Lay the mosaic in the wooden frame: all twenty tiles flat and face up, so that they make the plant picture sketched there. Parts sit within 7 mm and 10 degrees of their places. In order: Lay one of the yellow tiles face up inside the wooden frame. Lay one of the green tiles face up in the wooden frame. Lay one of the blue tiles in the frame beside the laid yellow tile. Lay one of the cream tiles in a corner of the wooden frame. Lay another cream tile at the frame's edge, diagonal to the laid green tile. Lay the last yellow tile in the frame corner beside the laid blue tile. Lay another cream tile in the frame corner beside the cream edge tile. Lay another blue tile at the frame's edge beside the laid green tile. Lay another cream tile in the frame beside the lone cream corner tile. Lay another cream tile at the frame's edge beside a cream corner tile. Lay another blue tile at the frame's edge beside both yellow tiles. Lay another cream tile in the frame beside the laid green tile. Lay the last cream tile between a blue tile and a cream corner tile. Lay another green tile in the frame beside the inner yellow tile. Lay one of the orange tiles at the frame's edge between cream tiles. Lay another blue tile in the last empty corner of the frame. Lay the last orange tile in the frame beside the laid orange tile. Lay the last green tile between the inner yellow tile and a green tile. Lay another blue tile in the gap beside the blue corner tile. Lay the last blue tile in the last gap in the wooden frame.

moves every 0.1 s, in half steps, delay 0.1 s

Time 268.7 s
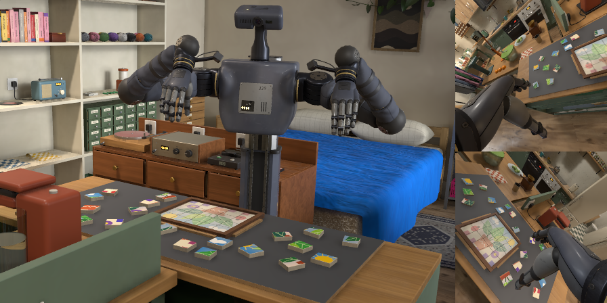C512 R469563656500600500481500402096t515488623i521606624m504606625r487607622l472604602e419555725 L581567644500600500519500598096t515512623i521394624m504394625r487393622l472396602e637569703

hold
B502500504
B507500514
B513500529
R503502495 L505502497 B519501543
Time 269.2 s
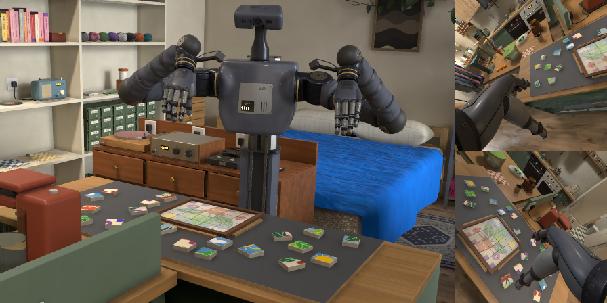C512 R472563653500600500484500401096t515488623i521606624m504606625r487607622l472604602e420555722 L585567644500600500516500599096t515512623i521394624m504394625r487393622l472396602e638569704

R506502493 B524501555
B528502562
R504500499 L502502498 B531502568
L502500500 B532502570
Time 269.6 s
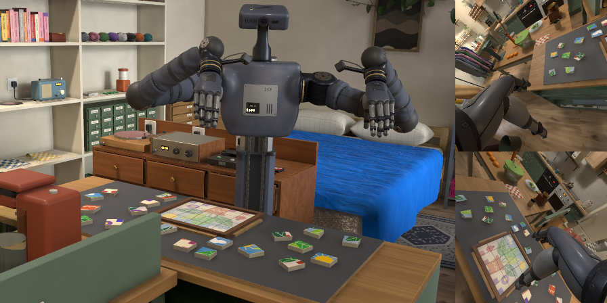C512 R497563632500600500501500400096t515488623i521606624m504606625r487607622l472604602e432555694 L610567644500600500499500600096t515512623i521394624m504394625r487393622l472396602e650569712

B532502570
B531502568
B529502562
B524501553
